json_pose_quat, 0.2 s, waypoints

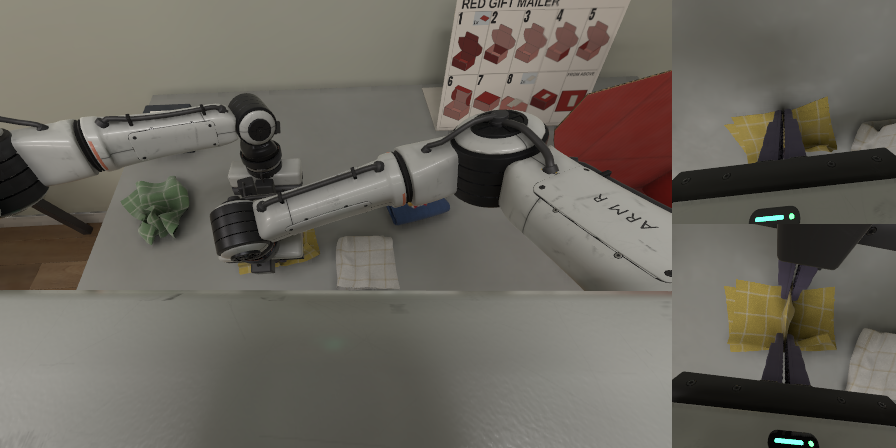R 345 123 19, 24 2 -97, 7 -100 0, 4. L 428 129 17, -18 -1 -98, 6 -100 0, 4. Base. Head 0 62. Camera 134 0 565, 47 0 -88, 0 -100 0
{"right": {"position": [0.345, 0.123, 0.019], "rotation": [0.005, -0.992, -0.032, -0.122], "gripper": 0.004}, "left": {"position": [0.428, 0.129, 0.017], "rotation": [0.000, 0.996, 0.029, -0.088], "gripper": 0.004}, "base": [0.000, 0.000, 0.000], "head": [0.002, 1.082]}

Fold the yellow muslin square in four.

{"right": {"position": [0.346, 0.121, 0.043], "rotation": [0.003, -0.992, -0.031, -0.121], "gripper": 0.006}, "left": {"position": [0.429, 0.128, 0.044], "rotation": [0.003, 0.996, 0.030, -0.089], "gripper": 0.000}, "base": [0.001, 0.000, 0.001], "head": [0.001, 1.081]}
